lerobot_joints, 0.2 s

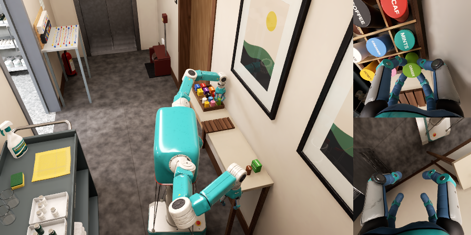R joints 79 116 -55 132 121 -95 15, 264 -410 1129, 0 -1 -100, 91 41 0, 59, tips 0 -36 123, 36 0 123, 0 36 123, -36 0 123. L joints 48 96 -64 71 -74 75 30, 378 681 942, 0 0 -100, 71 70 0, 32, tips 0 22 124, 23 0 123, 0 -23 124, -23 0 123. Torso joints 458. Base. Camera -2 -1131 2276, 1 76 -65, 100 -1 -1
{"right_j1.pos": 79.3, "right_j2.pos": 116.3, "right_j3.pos": -55.3, "right_j4.pos": 132.3, "right_j5.pos": 120.8, "right_j6.pos": -94.9, "right_j7.pos": 14.8, "right_grip.pos": 47, "right_thumb_x.pos": 0.0, "right_thumb_y.pos": -36.4, "right_thumb_z.pos": 122.9, "right_index_x.pos": 36.4, "right_index_y.pos": 0.0, "right_index_z.pos": 123.0, "right_middle_x.pos": 0.0, "right_middle_y.pos": 36.4, "right_middle_z.pos": 123.0, "right_ring_x.pos": -36.4, "right_ring_y.pos": 0.0, "right_ring_z.pos": 123.0, "left_j1.pos": 47.9, "left_j2.pos": 96.1, "left_j3.pos": -64.4, "left_j4.pos": 70.6, "left_j5.pos": -74.2, "left_j6.pos": 74.7, "left_j7.pos": 29.9, "left_grip.pos": 25, "left_thumb_x.pos": 0.0, "left_thumb_y.pos": 22.3, "left_thumb_z.pos": 123.5, "left_index_x.pos": 23.2, "left_index_y.pos": 0.0, "left_index_z.pos": 123.1, "left_middle_x.pos": 0.0, "left_middle_y.pos": -23.1, "left_middle_z.pos": 123.6, "left_ring_x.pos": -22.7, "left_ring_y.pos": 0.0, "left_ring_z.pos": 122.7, "t1.pos": 457.6, "forward.pos": 0.0, "left.pos": 0.0, "turn_left.pos": 0.0}

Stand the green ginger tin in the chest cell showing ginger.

{"right_j1.pos": 79.3, "right_j2.pos": 116.4, "right_j3.pos": -55.3, "right_j4.pos": 132.3, "right_j5.pos": 120.8, "right_j6.pos": -94.9, "right_j7.pos": 14.7, "right_grip.pos": 47, "right_thumb_x.pos": 0.0, "right_thumb_y.pos": -35.8, "right_thumb_z.pos": 122.4, "right_index_x.pos": 36.7, "right_index_y.pos": 0.0, "right_index_z.pos": 123.0, "right_middle_x.pos": 0.0, "right_middle_y.pos": 36.7, "right_middle_z.pos": 123.0, "right_ring_x.pos": -36.7, "right_ring_y.pos": 0.0, "right_ring_z.pos": 123.0, "left_j1.pos": 46.7, "left_j2.pos": 95.1, "left_j3.pos": -64.8, "left_j4.pos": 70.3, "left_j5.pos": -74.3, "left_j6.pos": 72.9, "left_j7.pos": 30.0, "left_grip.pos": 14, "left_thumb_x.pos": 0.0, "left_thumb_y.pos": 12.1, "left_thumb_z.pos": 119.1, "left_index_x.pos": 10.7, "left_index_y.pos": 0.0, "left_index_z.pos": 118.2, "left_middle_x.pos": 0.5, "left_middle_y.pos": -9.2, "left_middle_z.pos": 118.2, "left_ring_x.pos": -11.5, "left_ring_y.pos": 0.0, "left_ring_z.pos": 117.9, "t1.pos": 457.6, "forward.pos": 0.0, "left.pos": 0.0, "turn_left.pos": 0.0}
